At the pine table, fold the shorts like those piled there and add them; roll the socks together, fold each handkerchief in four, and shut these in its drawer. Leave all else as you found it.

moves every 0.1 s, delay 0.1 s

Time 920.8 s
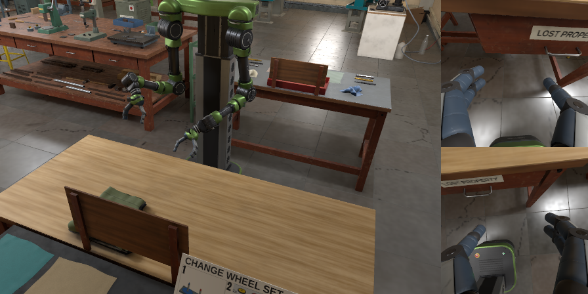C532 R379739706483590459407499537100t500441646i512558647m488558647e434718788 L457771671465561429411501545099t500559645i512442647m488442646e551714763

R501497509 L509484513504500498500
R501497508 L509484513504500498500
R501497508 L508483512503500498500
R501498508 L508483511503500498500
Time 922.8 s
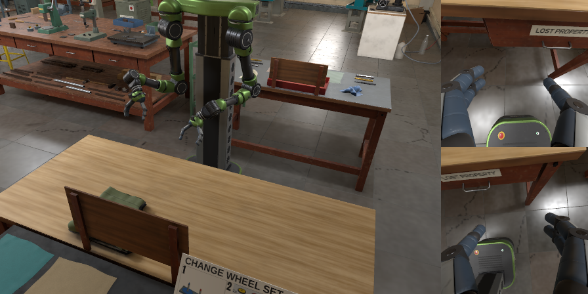C532 R379737712483590459407499537100t500441646i512558647m488558647e437718790 L464758680469570436411501545099t500559645i512442647m488442646e557711769

done
